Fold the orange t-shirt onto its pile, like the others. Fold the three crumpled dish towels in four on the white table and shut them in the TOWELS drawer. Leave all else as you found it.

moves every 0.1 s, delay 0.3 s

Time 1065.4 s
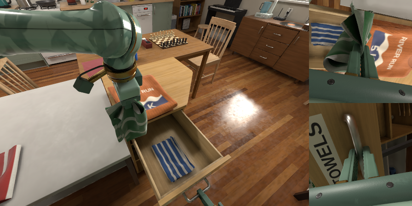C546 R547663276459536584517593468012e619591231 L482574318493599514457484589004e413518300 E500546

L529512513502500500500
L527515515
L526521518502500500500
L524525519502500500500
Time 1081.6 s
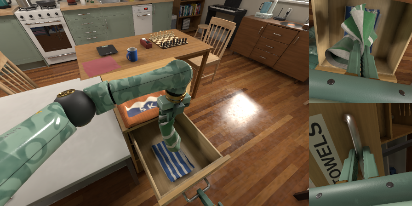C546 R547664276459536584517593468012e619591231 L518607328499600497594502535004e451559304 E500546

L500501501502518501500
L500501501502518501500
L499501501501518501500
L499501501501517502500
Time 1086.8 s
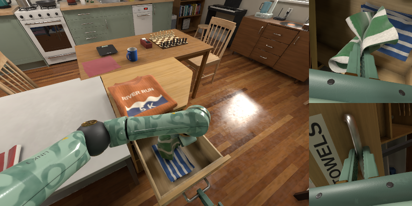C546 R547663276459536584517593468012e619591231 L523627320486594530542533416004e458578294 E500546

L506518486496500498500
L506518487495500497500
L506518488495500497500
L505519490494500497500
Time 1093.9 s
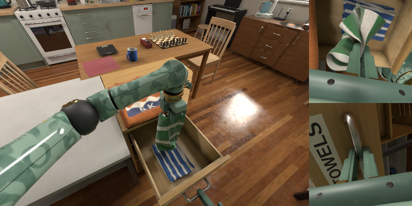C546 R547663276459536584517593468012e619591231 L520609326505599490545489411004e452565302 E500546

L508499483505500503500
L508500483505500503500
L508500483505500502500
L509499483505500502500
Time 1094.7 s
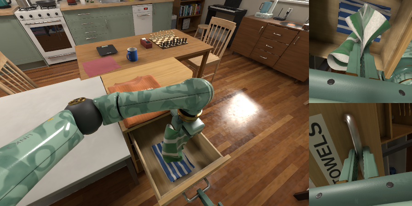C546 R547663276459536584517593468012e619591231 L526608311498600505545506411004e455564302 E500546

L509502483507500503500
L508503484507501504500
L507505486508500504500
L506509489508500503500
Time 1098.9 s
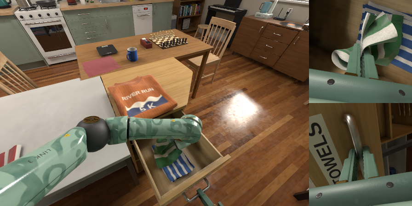C546 R547664276459536584517593468012e619591231 L520641325484593532543536417004e458575296 E500546

L494514510499500499500
L494515510499500499500
L495515510499500499500
L495514510499500499500
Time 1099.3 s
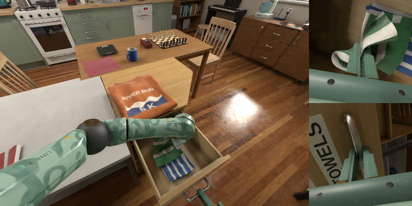C546 R547664276459536584517593468012e619591231 L518647330485594531543534416004e458577295 E500546

L495515509
L495515508499501499500
L496512506
L497508505
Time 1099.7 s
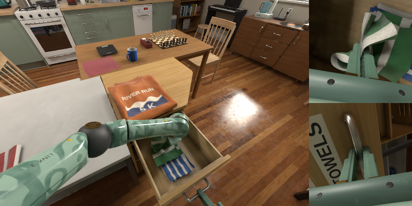C546 R547664276459536584517593468012e619591231 L516653334486595529544532416004e458579294 E500546

hold
hold
hold
hold
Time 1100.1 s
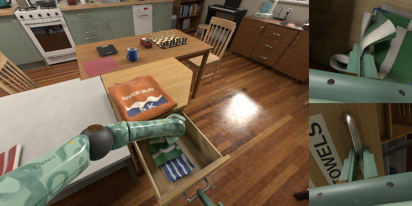C546 R547664276459536584517593468012e619591231 L514658337487595528543531415004e459581292 E500546

hold
hold
L500500500500500500516
hold
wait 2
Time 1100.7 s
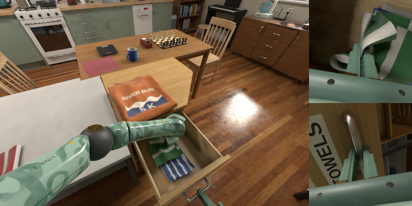C546 R547664276459536584517593468012e619591231 L514658337487595529543531415006e459581292 E500546

L500500500500500500510
hold
hold
L499500501503500501500
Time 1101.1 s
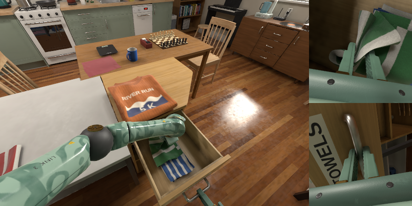C546 R547664276459536584517593468012e619591231 L514658337487595529543531415030e460581292 E500546

L498502504506500503500
L496503506509500505500
L495503508511499505500
L495501510512500506500
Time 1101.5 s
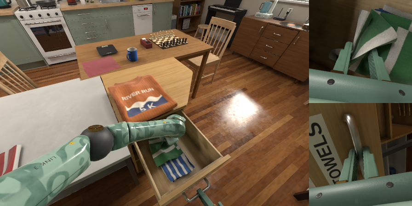C546 R547664276459536584517593468012e619591231 L514659337486594531543534416030e460581292 E500546

L495500511512500506500
L495499511513500506500
L495498509512500505500
L497494504507500503500
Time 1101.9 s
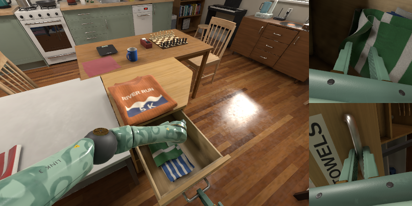C546 R547664276459536584517593468012e619591231 L512660341478586545540550423030e463582290 E500546

L500488499
L502479496499500500500
L502474495498500499500
L503474494497499498500
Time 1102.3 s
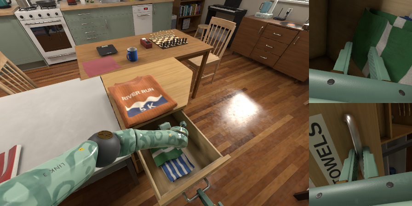C546 R547664276459536584517593468012e619591231 L511659344474578556537562431030e465583289 E500546

L503476492496497497503
L505478490495496496500
L505480487494496495500
L506480486494495494500
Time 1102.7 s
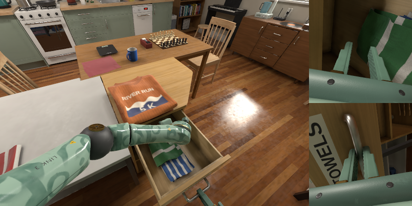C546 R547664276459536584517593468012e619591231 L512648341475581553539559429030e460580293 E500546

L506481485494495494500
L507482484494495494500
L506483485494495494503e496493505
L505484486494495494500
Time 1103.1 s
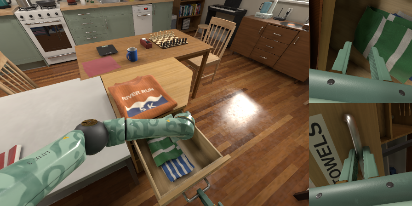C546 R547664276459536584517593468012e619591231 L514639336478587545547550427033e456578295 E500546

L504486488494494495500
L504486489495491495500
L504487489496489494503
L503487489497488494500
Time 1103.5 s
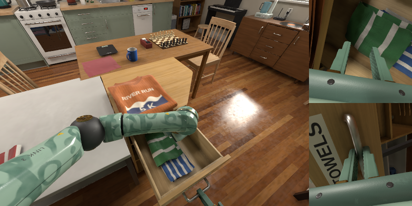C546 R547663276459536584517593468012e619591231 L516632330483592536556539427036e454575297 E500546

L502488490497488495500
L502488491497488495500
L501489491497488495504
L500490491498488495500
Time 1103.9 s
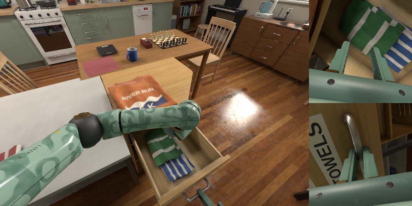C546 R547663276459536584516593468012e619591231 L518626325486595528570530435039e454574298 E500546

L500491491497488494500
L499491491497488494500
L499492492497488495500
L499494494498491496500
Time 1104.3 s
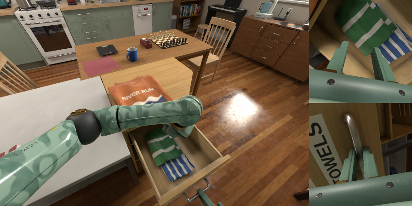C546 R547663276459536584516593468012e619591231 L518622322488597522583522448043e453572299 E500546

L499497497498494497503
L499498498499497499500
hold
L500500499500500500500
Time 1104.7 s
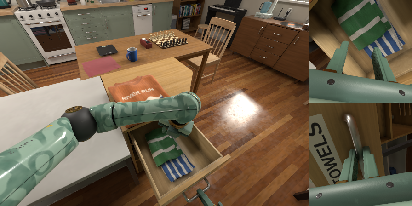C546 R547663276459536584516593468012e619591231 L517619319492598516591514460044e450570300 E500546

L500500500
hold
hold
hold
L493495497500496499500
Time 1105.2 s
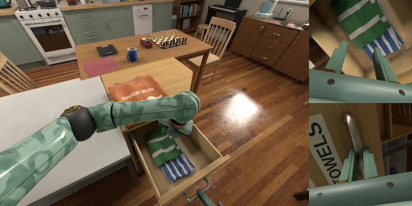C546 R547663276459536584516593468012e619591231 L517619319492599515592513462046e450570300 E500546

L485490495499491498500
L476485492499487497500
L471482491499484497503
L467482490498482497500
L465483490498481496500
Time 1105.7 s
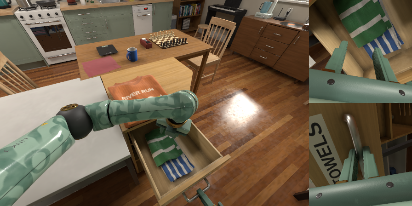C546 R547663276459536584516593468012e619591231 L515617318493599515594512467046e446568301 E500546

L464486490498482496500e461488499
L462488490498482496503e460490496
L461491491498482497500e460490494
L459493492498481498500e460490491
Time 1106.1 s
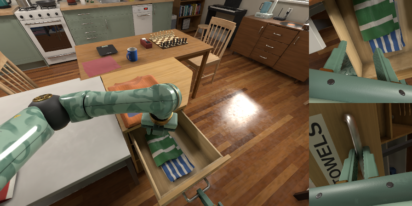C546 R547663276459536584516593468012e619591231 L501610314495599511599506491049e432561304 E500546

L457494493499481499500e459491487
L455495493499482499503
L454495494499482499500
L453496495499481498500
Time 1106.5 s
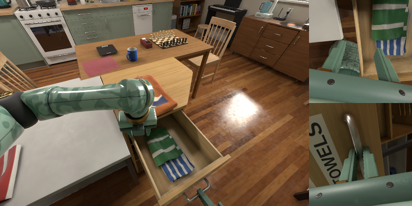C546 R547663276459536584516593468012e619591231 L485605310497600508598502518052e414557301 E500546

L452496495500481498500
L452497493500481499503
L453498492499482499500
L454498491499482499500
